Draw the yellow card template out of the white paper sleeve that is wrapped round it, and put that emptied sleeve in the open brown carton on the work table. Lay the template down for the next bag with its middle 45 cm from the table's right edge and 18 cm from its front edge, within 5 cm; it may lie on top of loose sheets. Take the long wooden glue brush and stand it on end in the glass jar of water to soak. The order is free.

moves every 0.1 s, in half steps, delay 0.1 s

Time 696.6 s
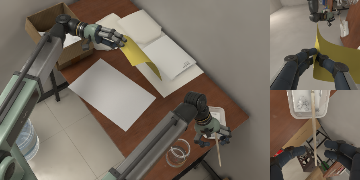C557 R600766365550582473586450506038t500472630i512527630m488527630e553716362 L507718444592494461511599511000t500507646i512497647m488497647e444721444

hold
L496516496498496500500
L490536490494490502500
L475562479490486506500
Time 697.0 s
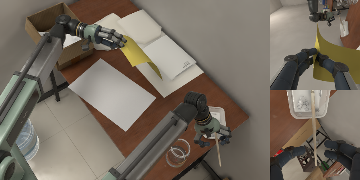C557 R600766365550582473586450506038t500472630i512527630m488527630e553716362 L507720444592494462511599511000t500507646i512497647m488497647e444722444

L459580468487486511500
L442590457487492521500
L430590447487498529500
L426592445490502534500
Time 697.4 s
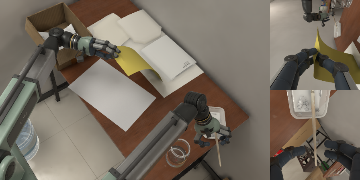C557 R600766365550582473586450506038t500472630i512527630m488527630e553716362 L500732439595498468503600504000t500507646i512497647m488498647e438730436

L426596447494504536500
L430600451500504538500
L436604455506504538500
L442608461512502539500
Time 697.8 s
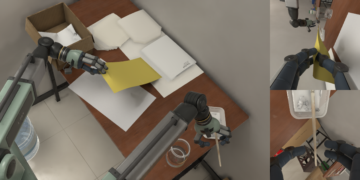C557 R600766365550582473586450506038t500472630i512527630m488527630e553716362 L489749431593516467484599502000t500507646i512497647m488498647e429734428

L450608466516500537500
L459604472520500535500
L467598480525500529500
L477582487523502523500
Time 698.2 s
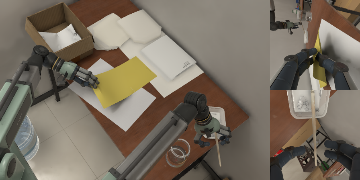C557 R600766365550582473586450506038t500472630i512527630m488527630e553716362 L481766426588536470465593511000t500507646i512497647m488497648e424738421

L484566491521502517500
L492540496
hold
hold
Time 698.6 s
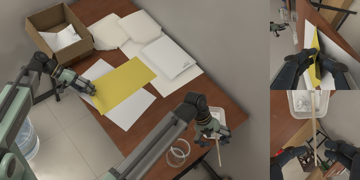C557 R600766365550582473586450506038t500472630i512527630m488527630e553716362 L478777425584546473458588520000t500506646i512496647m488497648e423742418

hold
L500500500
hold
Lt500491495i500507496m500508496
Lt500503498i500494499m500495499
L500498498t500518499i500481499m500480499
Lt500522500i500477500m500475499
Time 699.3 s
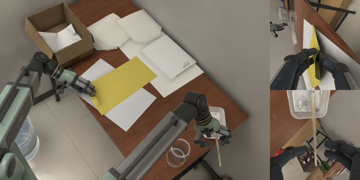C557 R600766365550582473586450506038t500472630i512527630m488527630e553716362 L478778425584547473457588521000t500507646i512495647m488497647e423742418

Lt500521500i500479500m500477499
Lt500511500i500488500m500488500
Lt500504500i500495500
Li500499500
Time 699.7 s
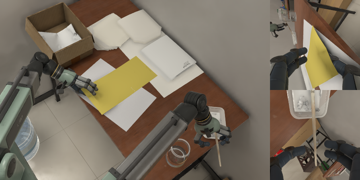C557 R600766365550582473586450506038t500472630i512527630m488527630e553716362 L478778425584547473457588521039t500529645i512473647m488473646e423742417

L500498500504500506500t500499500
L502498500507500518500
L502500498511500531500
L504500498512500541500
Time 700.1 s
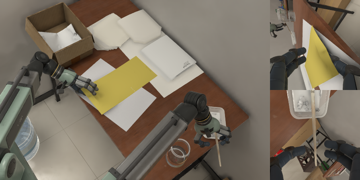C557 R600766365550582473586450506038t500472630i512527630m488527630e553716362 L478778425583550474455586522041t500529645i512472647m488472647e424741417

L502500498512500547500
L500500498514498549500
L496500498514498549500
L494500498516500549500
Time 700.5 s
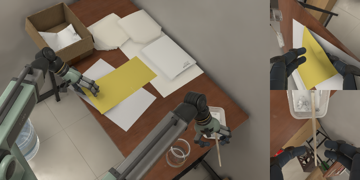C557 R600766365550582473586450506038t500472630i512527630m488527630e553716362 L478779425568570478436572528040t500529645i512472647m488472647e430732414

L490500498516500549500
L488502497514500549500
L482502497514500547500
L478502497514500547500
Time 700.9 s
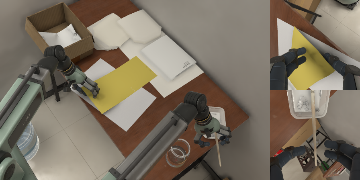C557 R600766365550582473586450506038t500472630i512527630m488527630e553716362 L476780425547587485419549533040t500529645i512472647m488472647e439725410

L470502495514500547500
L464502496514500543500
L458504496512500537500
L456504498509500526500
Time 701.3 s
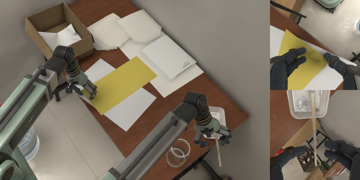C557 R600766365550582473586450506038t500472630i512527630m488527630e553716362 L471781425524597492410525536040t500529645i512472647m488472647e446721406

L460504498505500516500
hold
L488500499500500504500
hold
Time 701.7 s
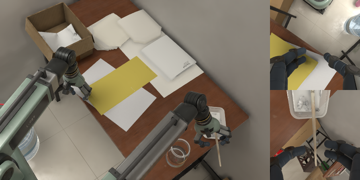C557 R600766365550582473586450506038t500472630i512527630m488527630e553716362 L465781425513599497408513536040t500529645i512472647m488472647e446720404

hold
hold
R508514492t500505499i500495500m500495500 L498486500500500496500
R519530487 L496470500498500490500
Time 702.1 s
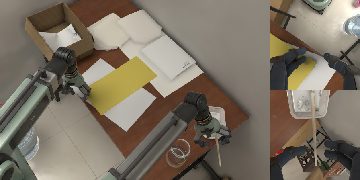C557 R600766365550582473586450506038t500472630i512527630m488527630e553716362 L464782425512599496408512536040t500529645i512472647m488472647e446720404

R527542483t500504500i500495500 L494446500495500482500
R527544483t500503500i500495500m500495500 L492428502493500476500
R521532489i500495500m500495500 L492418502491500470500
Rt500497500i500495500m500495500 L494416504490500465500
